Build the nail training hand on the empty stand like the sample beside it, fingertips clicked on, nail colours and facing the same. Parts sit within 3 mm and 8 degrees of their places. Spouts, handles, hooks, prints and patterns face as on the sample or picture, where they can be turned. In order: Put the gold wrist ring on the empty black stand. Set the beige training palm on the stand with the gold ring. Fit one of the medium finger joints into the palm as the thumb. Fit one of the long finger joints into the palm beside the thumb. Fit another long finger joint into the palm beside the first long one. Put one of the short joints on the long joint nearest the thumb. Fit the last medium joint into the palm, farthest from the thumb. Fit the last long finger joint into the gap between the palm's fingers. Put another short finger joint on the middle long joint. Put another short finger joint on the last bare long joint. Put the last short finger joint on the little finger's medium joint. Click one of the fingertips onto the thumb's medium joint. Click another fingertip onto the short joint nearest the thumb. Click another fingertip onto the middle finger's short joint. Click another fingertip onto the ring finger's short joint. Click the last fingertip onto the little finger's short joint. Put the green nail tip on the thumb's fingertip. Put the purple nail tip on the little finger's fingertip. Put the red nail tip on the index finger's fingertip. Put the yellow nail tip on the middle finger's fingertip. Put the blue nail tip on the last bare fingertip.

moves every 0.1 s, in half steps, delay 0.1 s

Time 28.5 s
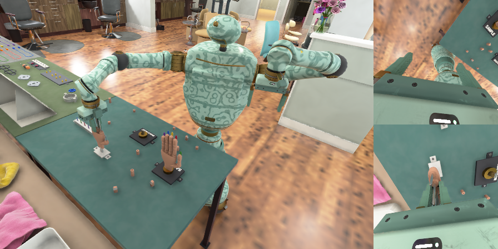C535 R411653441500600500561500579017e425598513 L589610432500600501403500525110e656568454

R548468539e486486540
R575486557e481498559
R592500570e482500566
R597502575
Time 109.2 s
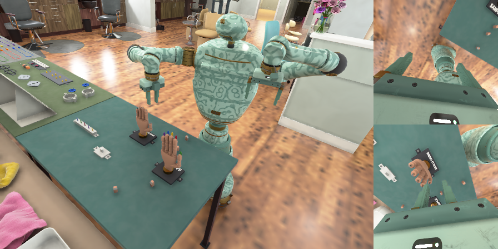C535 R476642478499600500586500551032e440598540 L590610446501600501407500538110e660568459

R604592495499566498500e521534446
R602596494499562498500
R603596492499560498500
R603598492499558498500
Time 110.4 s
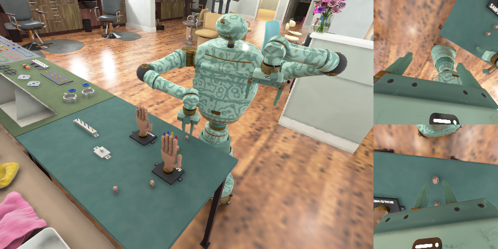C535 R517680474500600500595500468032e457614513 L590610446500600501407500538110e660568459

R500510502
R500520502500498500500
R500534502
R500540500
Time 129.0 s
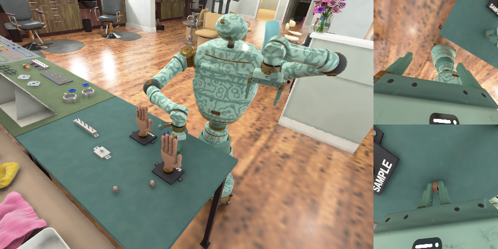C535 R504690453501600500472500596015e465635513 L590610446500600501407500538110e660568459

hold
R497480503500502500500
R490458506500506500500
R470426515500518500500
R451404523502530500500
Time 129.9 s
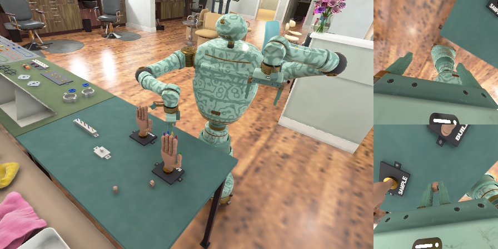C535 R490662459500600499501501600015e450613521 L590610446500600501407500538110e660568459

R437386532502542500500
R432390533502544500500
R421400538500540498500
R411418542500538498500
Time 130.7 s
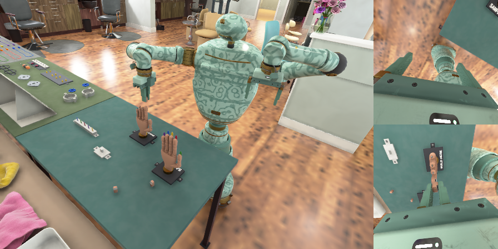C535 R459633474501600500555500583015e440595542 L590610446500600501407500538110e660568459

R498528501501510502500
hold
R502498500
hold
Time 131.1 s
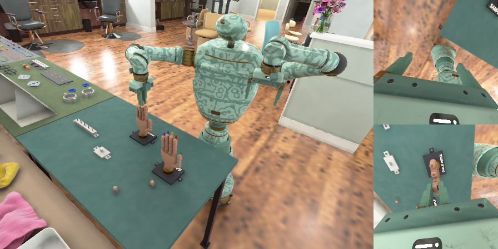C535 R458638474500600500561499579015e439597543 L590610446500600501407500538110e660568459

hold
R500504500
R500508498
R500512500
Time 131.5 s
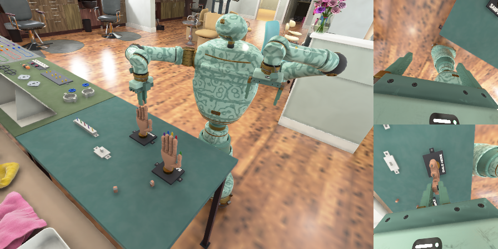C535 R458638474500600500561499579015e439597543 L590610446500600501407500538110e660568459

R500512500
R502512500
R502514500
R500518502
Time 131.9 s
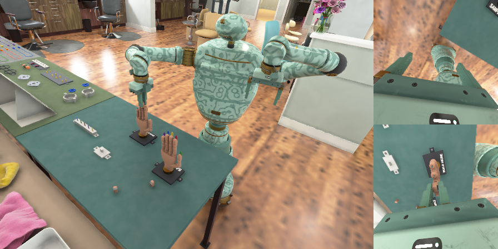C535 R458640474500600500561500579015e439598543 L590610447500600500407500538110e660568459

R498524501
R498530501
R500534502
R498502500500500500500
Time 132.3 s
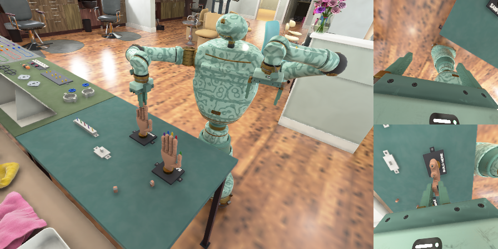C535 R458640474500600499561501579015e439598543 L591610447500600500407500538110e660568459

R496502499502500499500
hold
L501498502
hold
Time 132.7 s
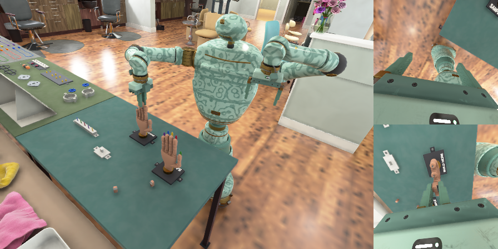C535 R458640474501600500561500579015e439598543 L590610446500600501407500538110e660568459

hold
hold
hold
R501502502
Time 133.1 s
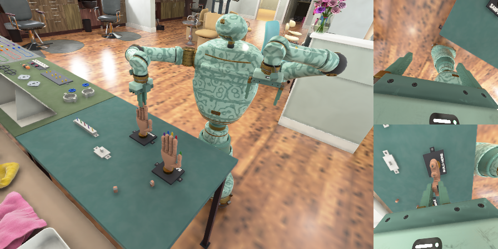C535 R458640474501600499561500579015e439598543 L590610446500600501407500538110e660568459

R501500502
R501496502
R501494502
R501498502
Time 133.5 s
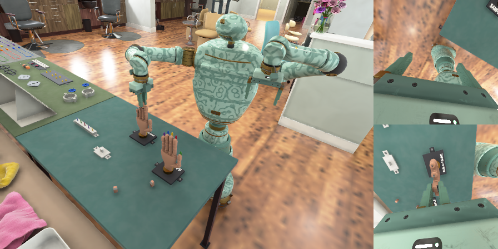C535 R458639474501600500561500579015e439597543 L590610446500600501407500538110e660568459

R500506502
R500510500
R500510500
R500516500
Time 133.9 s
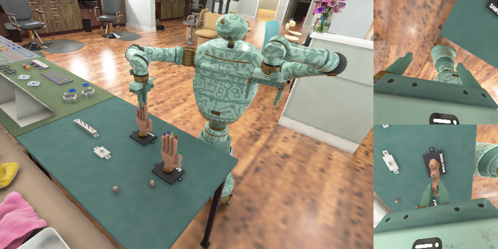C535 R458640474501600499561500579015e439598543 L590610446500600500407500538110e660568459

R500520500
R500524502
R498528501
R498534501
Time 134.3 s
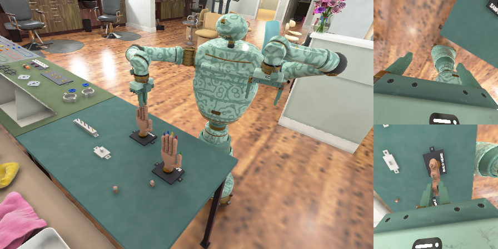C535 R458640474500600498561501579015e439598543 L591610447500600500407500538110e660568459

R498502500500500500500
R498502500502500499500
hold
R501502502502500500500
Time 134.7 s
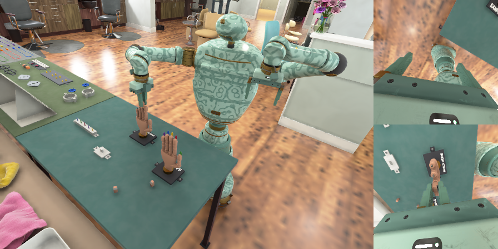C535 R458640474501600499561500579015e439598543 L590610446501600501407500538110e660568459

hold
hold
hold
R500498500502500500500
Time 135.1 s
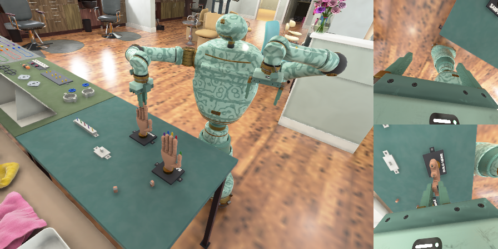C535 R458640474500600499561500579015e439598543 L590610446500600500407500538110e660568459

R500496500
R500498500
R500504500
R501510502
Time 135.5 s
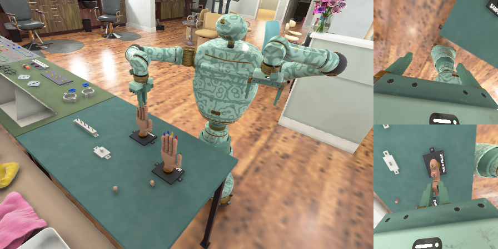C535 R458640474500600500561500579015e439598543 L590610446500600501407500538110e660568459

R501512502
R500512502
R498514501
R498518501
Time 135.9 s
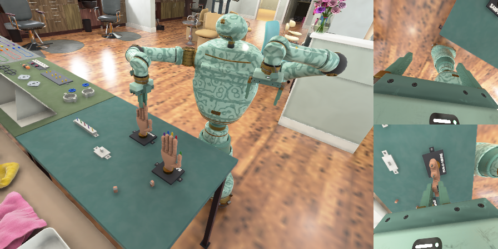C535 R458641474500600500561500579015e439598543 L590610446500600500407500538110e660568459

R498522501
R500522502
R500524502
R500528502
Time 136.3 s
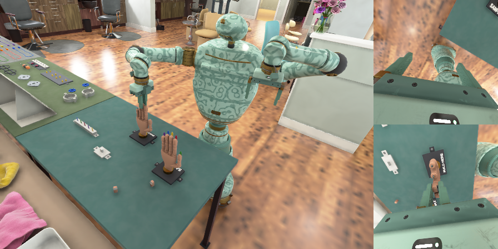C535 R458642474500600499561501579015e439599543 L591610447500600500407500538110e660568459

R498534501502500499500
R496502499500500500500
R498502501502500499500
R498502500
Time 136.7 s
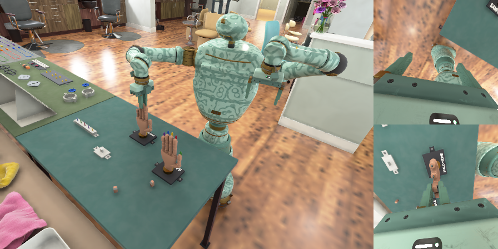C535 R458642474500600499561501579015e439599543 L590610446500600501407500538110e660568459

hold
hold
hold
R500502502500500500514
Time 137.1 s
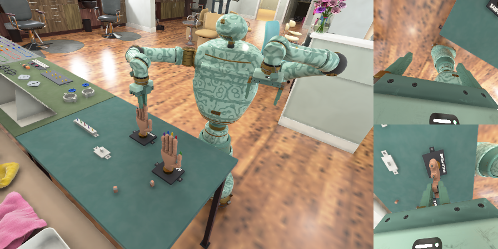C535 R458642474500600499561500579015e439599543 L590610446500600500407500538110e660568459

hold
hold
hold
R502496500
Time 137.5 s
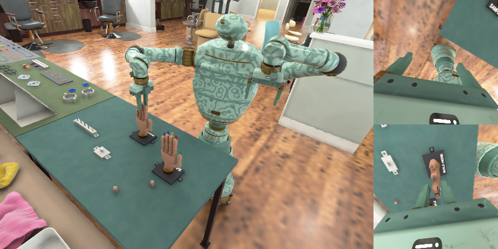C535 R458642474500600499561500579029e439599543 L590610446500600501407500538110e660568459

R502484500
R500466500
R500438502
R500418502
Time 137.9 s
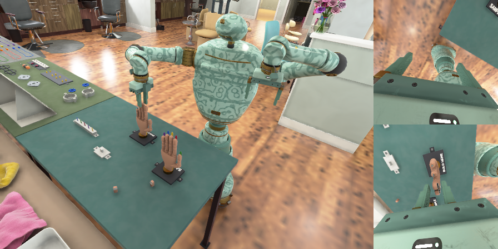C535 R458635474501600499561500579029e440595543 L590610446500600501407500538110e660568459

R500424500
R502446500
R502474500
hold
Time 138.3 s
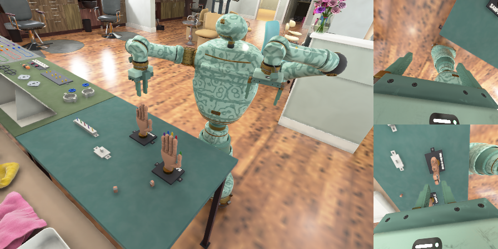C535 R458624474500600499561500579029e441589542 L590610446500600501407500538110e660568459

hold
R500498502
B501501501
B504503504
B508505508
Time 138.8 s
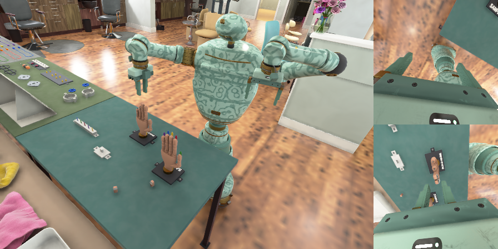C535 R458623474501600499561500579029e441588540 L590610446500600500407500538110e660568459

R501500496502500500500 B511506511
B514508513
R500500500 B516510516
B519512519
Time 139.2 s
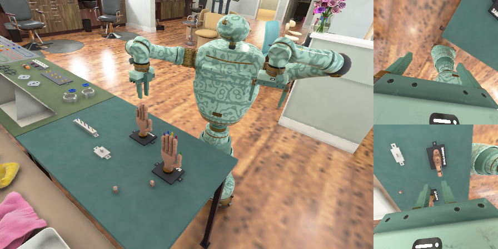C535 R462623464501600500558500581029e443588528 L595610441501600500406500535110e665568456

B521514521
B523515523
B525516525
B526517526
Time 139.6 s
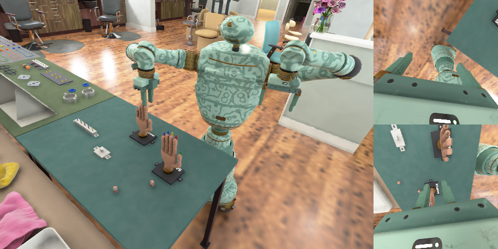C535 R471623446500600500553500585029e448588508 L605610432500600501404500528110e674568451

B526517527
B527517527
B527518527
B527518527
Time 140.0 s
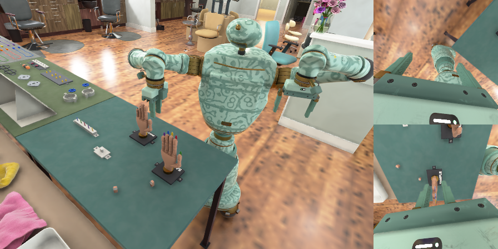C535 R482623425500600500546500589029e455588485 L617610421500600501402500521110e685568446

B526517526
B524516525
B523515523
B521513521
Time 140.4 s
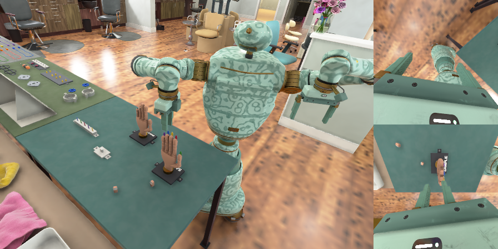C535 R495624405500600500539500592029e463588464 L630610412500600501401500513110e695568442

B519512519
B516510516
B514509513
B510507511
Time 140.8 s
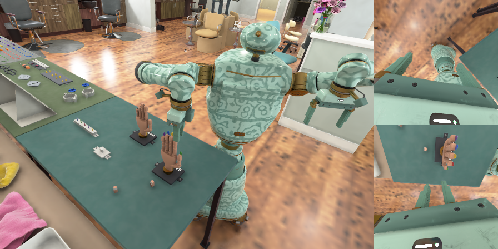C535 R505624392500600500534500594029e469588451 L639610406500600501400500508110e702568439

B507505508
B504502504
hold
hold
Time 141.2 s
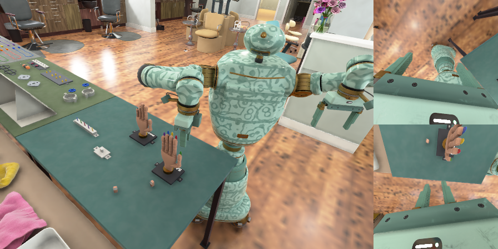C535 R509623388500600500532500595029e471588447 L643610404500600501400500506110e704568439

hold
hold
hold
hold
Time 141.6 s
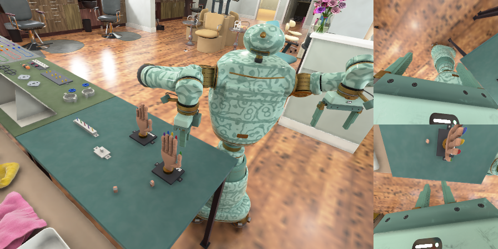C535 R509623388500600500532500595029e471588447 L643610404500600501400500506110e704568439

hold
R493502502500504500503
R482514506500510500500
R463554509500522500500
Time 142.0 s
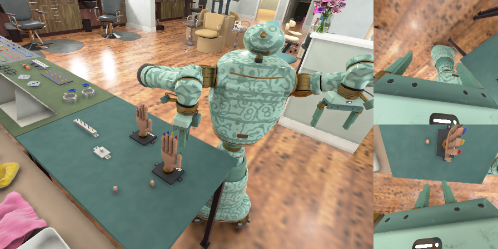C535 R507625389500600500535500594032e470589448 L643610404500600501400500506110e704568439

R448594512500530500500
R439616514500534500500
R437620513500536500500
R439620514498536500500
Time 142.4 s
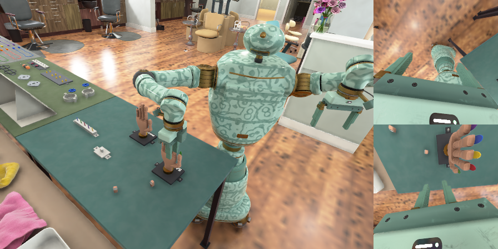C535 R495647391500600501557499582032e464601455 L643610404500600501400500506110e704568439

R439618514498536500500
R438618516500534500500
R441612514500532500500
R454586511498526500500
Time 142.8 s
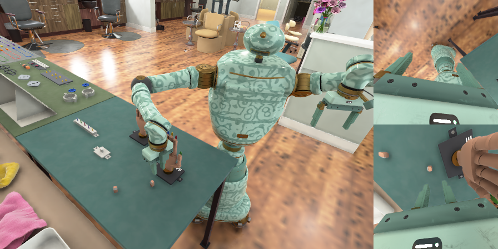C535 R482672394500600501576499565032e460610462 L643610404500600501400500506110e704568439

R469556507498518501500
R485528503
R496508501500502500500
hold
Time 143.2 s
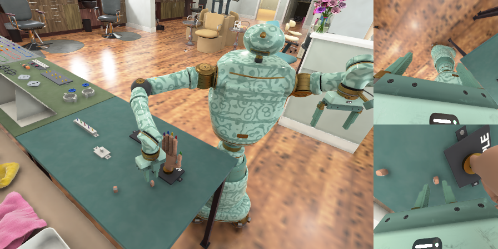C535 R478680395500600500581500559032e460612464 L643610404500600501400500506110e704568439

hold
R502508500
R502520500
R502534500
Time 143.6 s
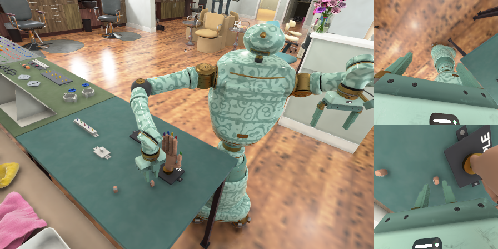C535 R478682395500600500581500559032e460613463 L643610404500600501400500506110e704568439

R502542500
R502538500
R500526500
R500512502
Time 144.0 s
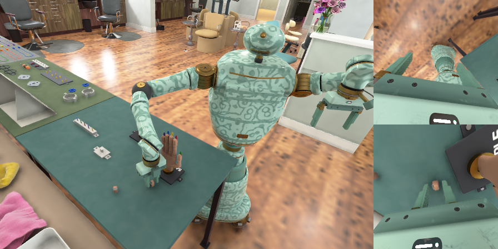C535 R478690395500600500581500559032e461616462 L643610404500600501400500506110e704568439

hold
hold
hold
R500500500500500500468
hold
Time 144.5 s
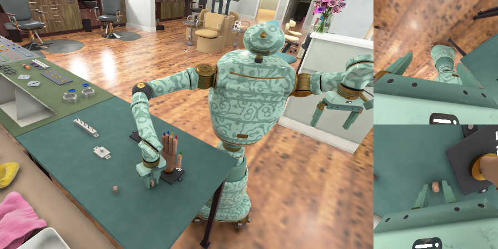C535 R478690395500600500581500559032e461616462 L643610404500600501400500506110e704568439

hold
hold
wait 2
R500478500
R499454504
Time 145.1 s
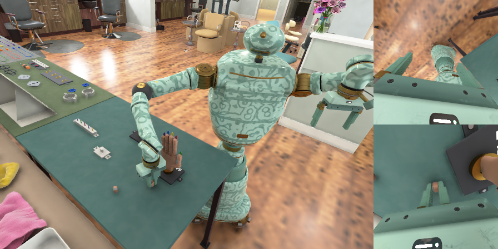C535 R478690395500600500581500559015e461615462 L643610404500600501400500506110e704568439

R492422515
R485400529500504500500
R477404542500524500500
R473422551502548500500
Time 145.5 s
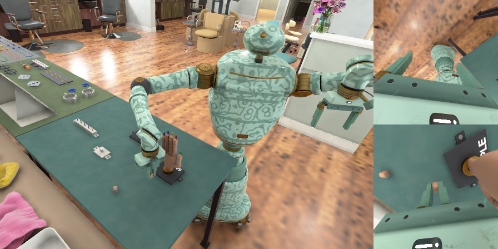C535 R476673399500600499582500557015e457609470 L643610404500600501400500506110e704568439

R467436560502568499500
R460438571502580499500
R455436584500588500500
R450434595500588500500
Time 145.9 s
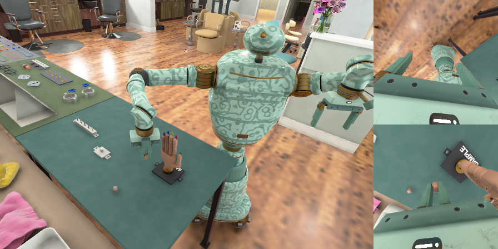C535 R469659412500600499599500510015e454605486 L643610404500600501400500506110e704568439

R447434598502588499500
R447434598502588499500
R446432596502588499500e508502586
R445432598502588499500
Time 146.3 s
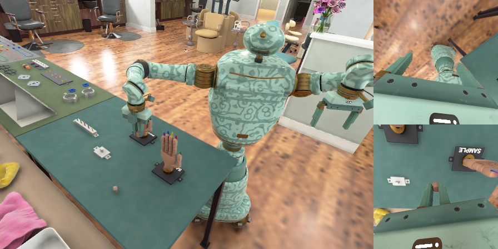C535 R458645432500600499586500449015e455603506 L643610404500600501400500506110e704568439

R445434598502590499500
R448436596502590500500e524462578
R456444588502588500500e530442573
R468456579502588500500
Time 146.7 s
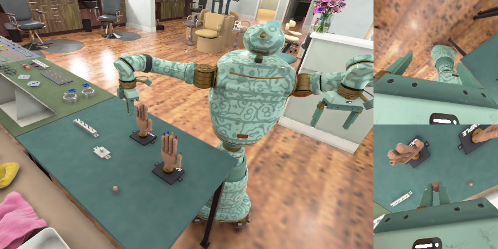C535 R447631452500600499538499408015e460597522 L643610404500600501400500506110e704568439

R485476579500588500500
R502498583500586500500e549466578
R528530579500584500500e555482579
R548554565500578500500e554494573
